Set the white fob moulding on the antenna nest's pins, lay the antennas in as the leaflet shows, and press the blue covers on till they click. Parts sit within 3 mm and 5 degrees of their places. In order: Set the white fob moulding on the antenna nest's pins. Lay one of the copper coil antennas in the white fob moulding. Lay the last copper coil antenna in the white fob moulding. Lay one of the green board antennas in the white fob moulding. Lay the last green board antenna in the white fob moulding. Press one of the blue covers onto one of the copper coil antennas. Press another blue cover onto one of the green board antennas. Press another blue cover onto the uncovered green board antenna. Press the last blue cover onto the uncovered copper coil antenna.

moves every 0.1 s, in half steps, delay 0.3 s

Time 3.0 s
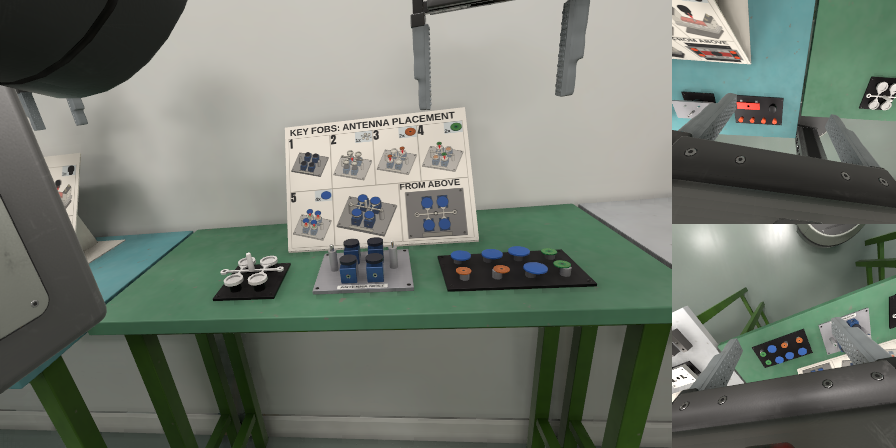C521 R536509340500600500404500528110e551423280 L358505439500600500596500472110e327430386

hold
B505500500
B518500500
B531500500
B535500501
B528500501
B514500500
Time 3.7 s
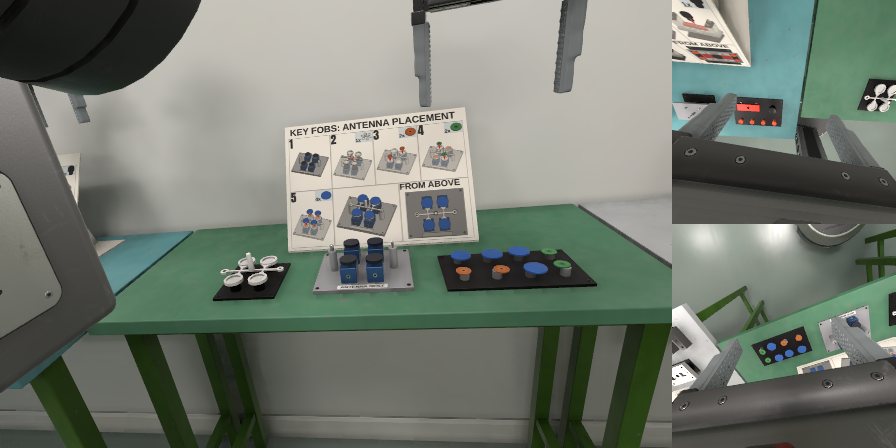C521 R537509343500600501404500528110e552423283 L359503443500600501596500472110e328430389

hold
hold
hold
hold
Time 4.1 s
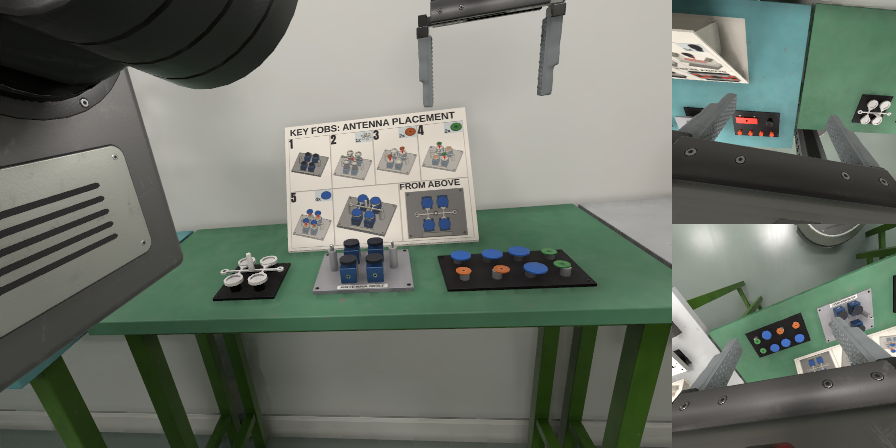C521 R541510357500600499404500528110e555423295 L363506457499600499596500472110e331430400

hold
hold
hold
hold
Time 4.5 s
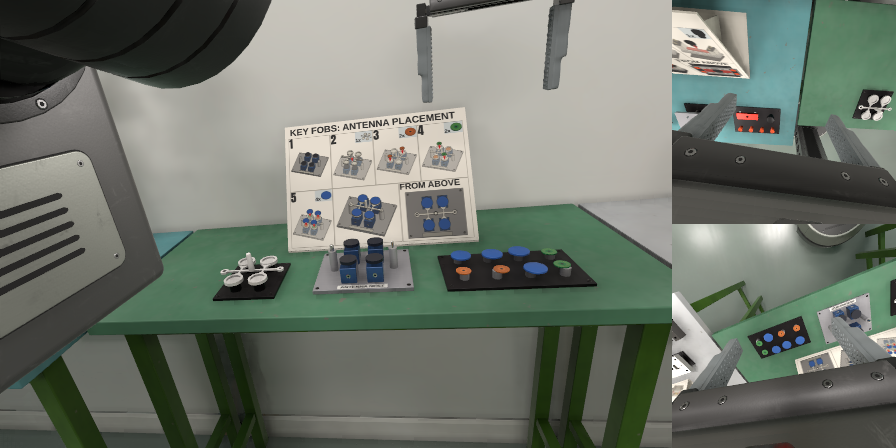C521 R540509352500600501404500528110e555423294 L361504452500600500596500472110e331430399

hold
hold
R502502505500500500460
R502502505500500500460
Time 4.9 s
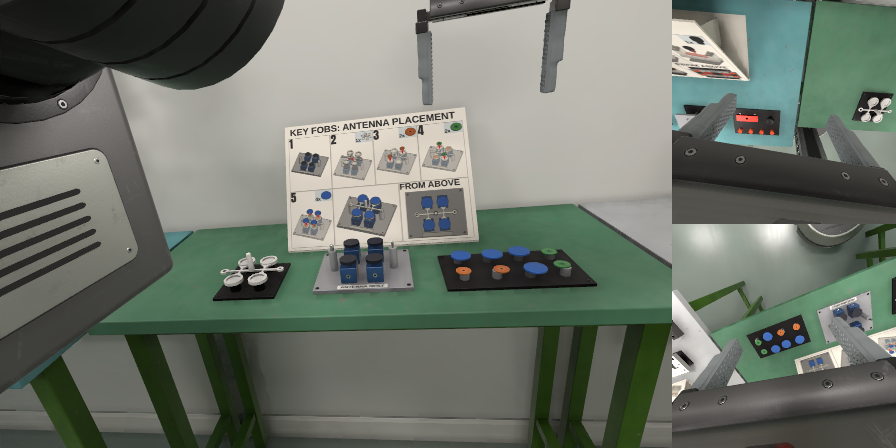C521 R540509353500600500404500528110e555423294 L362504453500600500596500472110e331430399

R500500500500500500460
hold
hold
R500500500500500500460
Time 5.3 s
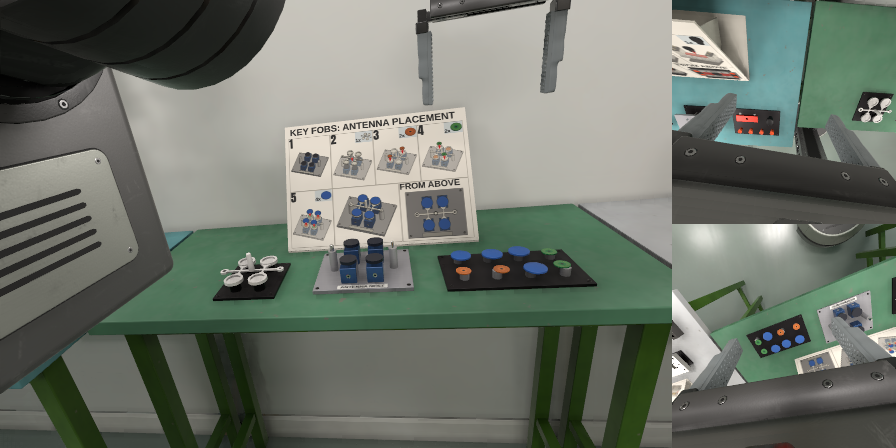C521 R541510354500600500404500528110e555423294 L362505454500600500596500472110e331430399

R501500503500500500460
R501500503500500500461
hold
hold
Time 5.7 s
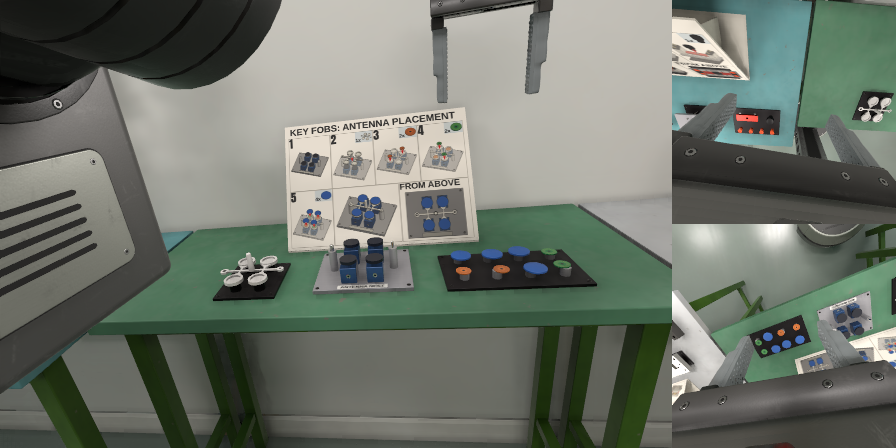C521 R541509353500600500404500528071e555423294 L362504453500600500596500472110e331430399

hold
hold
hold
hold
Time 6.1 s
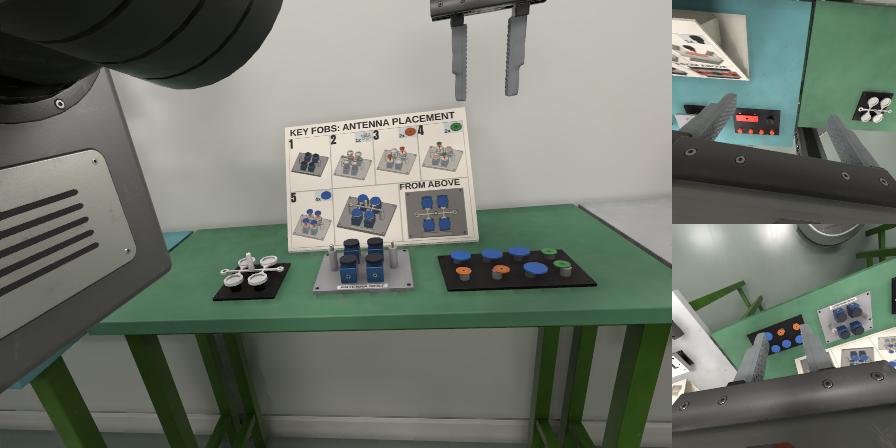C521 R541509353500600500404500528040e555423294 L362505453500600500596500472110e331430399

hold
R498500499
hold
R500500500
R505502498
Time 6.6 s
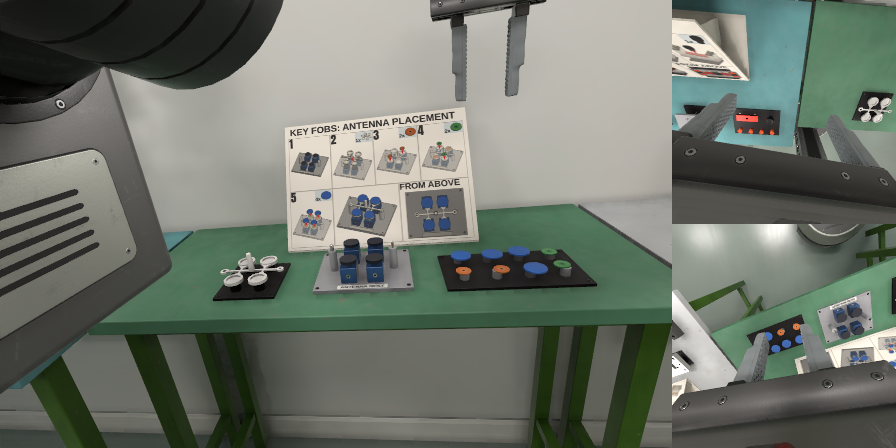C521 R541509354500600500404500528040e555423294 L362505453500600500596500472110e331430399

R512504495502504501500
R518508492505506503500
R524512488508508502500e514516469
R531518485510510503500e516520461
R534524484512512504500e520530454
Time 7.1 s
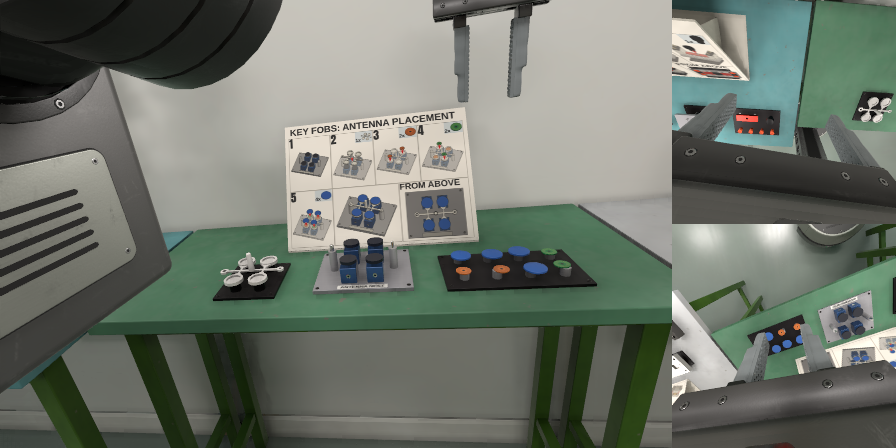C521 R542510353500600501404500529040e555424293 L362505454500600500596500472110e331430399

R535532480511512506500e526544451
R535540480512512507500e528552447
R534548482514514508500e529560445
R528558481516514508500e531572446
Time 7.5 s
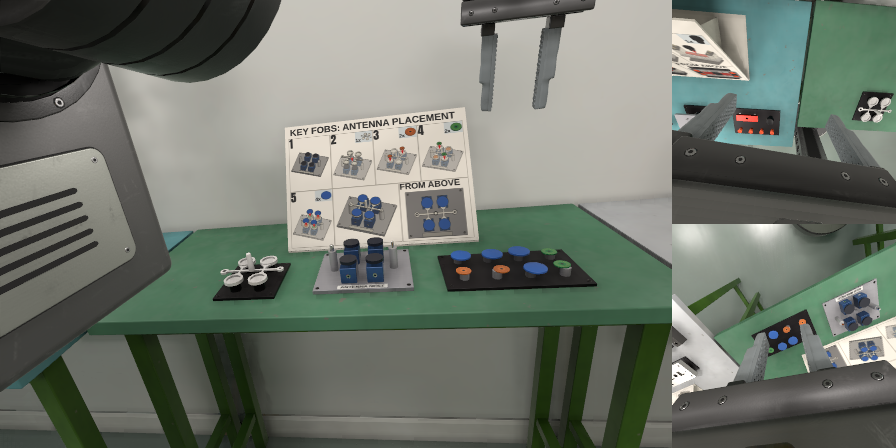C521 R548514350497600508407495536040e559429285 L362505453500600500596500472110e331430399

R519566485515512510500e531582451
R506578492514510512500e531594460
R495586502514508512500
R480592512514506512500e527610478
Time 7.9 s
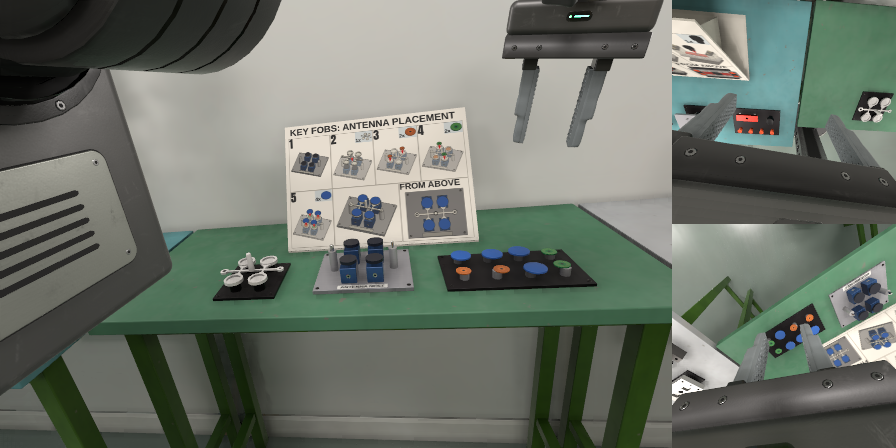C521 R555524346493598518411485544040e566442273 L362505453500600500596500472110e331430399

R461596522515502515500e522622496
R441594534513498514500e521620511
R425588544512494516500e515620531
R413574544506494519500e511608547
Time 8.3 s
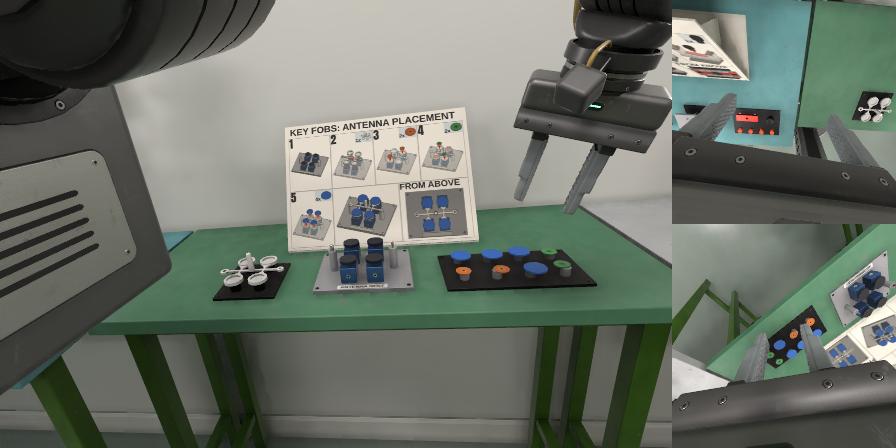C521 R554542346485594529416472547040e572464266 L362505453500600500596500472110e331430399

R407556543499492522500e505594559
R395544548495488522500e502586581
R393538547492484519500e498574594
R404526544492482514500e493550598
